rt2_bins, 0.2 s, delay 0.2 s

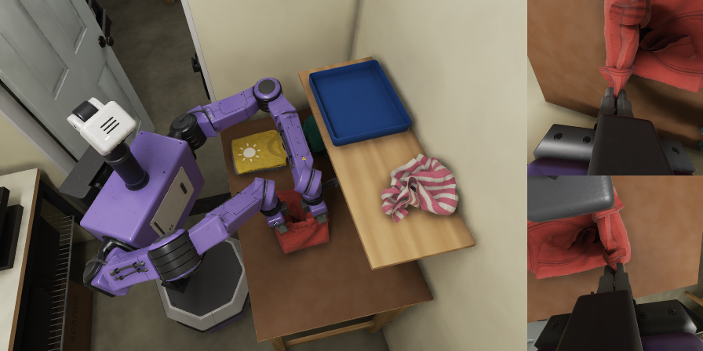R 436 91 136, 26 -3 -96, 54 -83 18, 7. L 549 165 134, 26 -4 -96, -53 83 -17, 8. Base. Camera 617 -334 1223, -24 47 -85, 94 33 -8

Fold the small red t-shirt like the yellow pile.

0 129 119 128 127 128 123 235 131 117 128 128 128 122 237 128 128 134
